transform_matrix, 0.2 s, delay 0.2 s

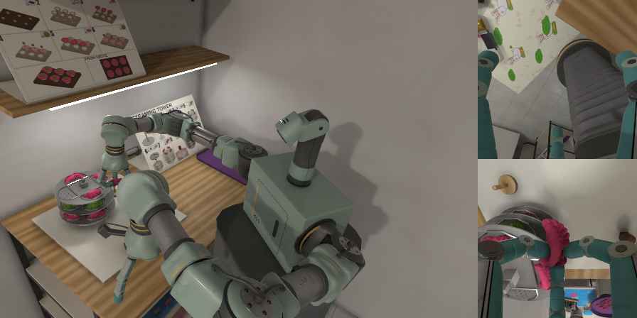R 471 -435 992, 8 -6 -99, 11 99 -6, 17, tips 0 -17 132, 14 8 133, -14 8 132. L 450 49 1105, 0 0 -100, 0 -100 0, 142, tips 0 82 147, 71 -41 147, -71 -41 147. Base. Camera 522 495 1721, -43 -72 -55, -89 43 13
right matrix: -0.991 0.108 0.082 0.471 0.103 0.993 -0.065 -0.435 -0.088 -0.056 -0.995 0.992; gripper: 0.017; thumb: 0.000 -0.017 0.132; index: 0.014 0.008 0.133; middle: -0.014 0.008 0.132
left matrix: 1.000 0.000 -0.003 0.450 0.000 -1.000 0.001 0.049 -0.003 -0.001 -1.000 1.105; gripper: 0.142; thumb: 0.000 0.082 0.147; index: 0.071 -0.041 0.147; middle: -0.071 -0.041 0.147
base: 0.000 0.000 0.000

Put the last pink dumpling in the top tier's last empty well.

right matrix: -0.706 0.705 0.068 0.542 0.696 0.708 -0.116 -0.435 -0.131 -0.034 -0.991 1.009; gripper: 0.015; index: 0.013 0.007 0.132; middle: -0.013 0.007 0.132
